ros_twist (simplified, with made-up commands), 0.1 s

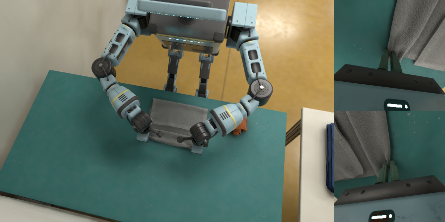R 588 -115 838, -2 1 -100, 100 -1 -2, 8. L 599 140 840, 0 0 -100, -100 0 0, 8. Base. Camera 997 128 2106, -40 -13 -91, -21 98 -4

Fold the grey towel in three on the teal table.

right_twist: {linear: {x: -0.011, y: -0.002, z: 0.008}, angular: {x: 0.00, y: 0.00, z: 0.00}}
right_gripper: {position: 0.008}
left_twist: {linear: {x: -0.013, y: 0.000, z: 0.002}, angular: {x: 0.00, y: 0.00, z: 0.00}}
left_gripper: {position: 0.009}
cmd_vel: {linear: {x: 0.000, y: 0.000}, angular: {z: 0.00}}
